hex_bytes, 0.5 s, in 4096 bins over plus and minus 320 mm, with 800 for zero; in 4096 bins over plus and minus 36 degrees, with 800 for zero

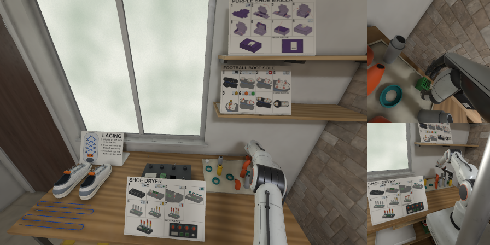R 592 793 668, 4 99 -17, 100 -4 2, 53, tips 22 30 176, 34 103 178, 9 105 178, -14 57 93, -30 56 84. Base. Camera 854, 0 46 89, 100 0 0

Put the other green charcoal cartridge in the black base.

8057FC82D800800800A018017DE8048018108018008018017FF7FF80C801800809800800800
